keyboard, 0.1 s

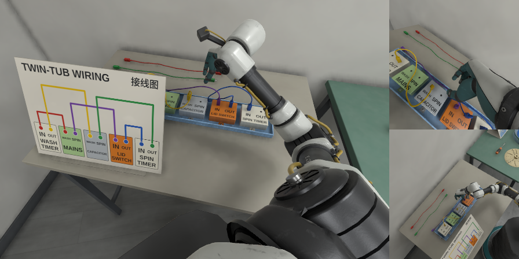R 52 405 545, -31 95 -2, -5 0 100, 16, tips 15 25 125, 15 69 125, 6 44 74, -10 40 66, -22 40 60. Base. Camera 557, 2 80 60, 100 -3 0

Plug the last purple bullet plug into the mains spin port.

-
